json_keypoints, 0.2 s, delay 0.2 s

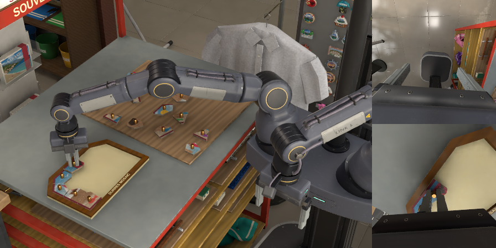R 500 -649 37, 0 0 -100, -74 67 0, 10. L 441 65 236, 0 0 -100, 0 -100 0, 110. Base. Camera 1308 476 1281, -60 -49 -63, -62 78 -1
{"right": {"points": [499.9, -648.9, 157.0, 510.9, -659.7, 37.0, 488.4, -639.2, 36.9]}, "left": {"points": [441.1, 65.3, 355.9, 440.8, 0.5, 235.8, 440.8, 130.5, 236.0]}, "base": [0.0, 0.0, 0.000]}

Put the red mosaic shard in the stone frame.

{"right": {"points": [501.1, -649.9, 151.2, 517.1, -665.0, 31.3, 484.9, -635.8, 31.1]}, "left": {"points": [440.9, 65.5, 355.8, 440.8, 0.5, 235.8, 440.8, 130.5, 235.9]}}
